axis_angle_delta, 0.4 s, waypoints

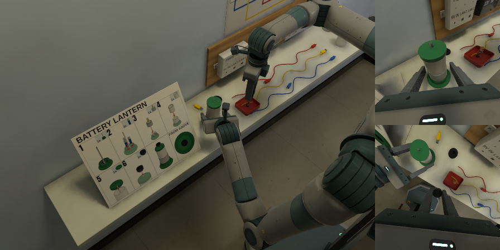R 520 -79 172, 0 0 -100, 22 -98 0, 29. L 620 15 54, 62 -53 -57, -65 -76 0, 80. Base. Camera 130 745 1123, 40 -46 -79, -76 -65 0

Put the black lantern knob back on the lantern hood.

right position: 6.0 6.1 1.5; rotation: 0.02 -0.01 1.00 23.7; gripper: 1.8
left position: -0.1 0.2 -2.2; rotation: -0.76 -0.37 -0.54 0.1; gripper: 8.3
base: 0.0 0.0 0.0
